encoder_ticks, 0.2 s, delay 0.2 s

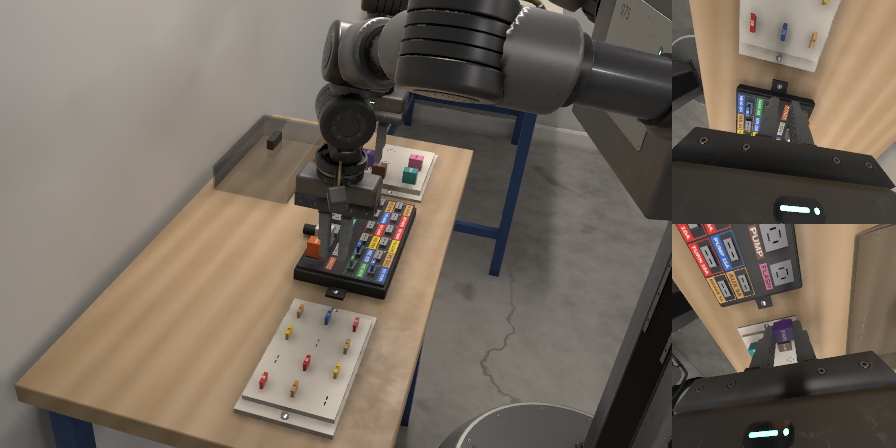R joints 106 24 -116 114 -67 6 104, 472 -178 90, 0 0 -100, 96 -27 0, 25. L joints 103 13 -116 96 -66 10 67, 528 118 80, 0 0 -100, 96 -26 0, 16. Torso joints 712. Camera 551 938 639, -2 -85 -53, -100 -1 7
3255,2321,733,3349,1283,2115,3228,25,3224,2200,734,3143,1292,2167,2810,16,712

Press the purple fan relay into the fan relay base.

3229,2162,763,3179,1280,2165,3228,0,3226,2243,711,3105,1297,2180,2729,16,712
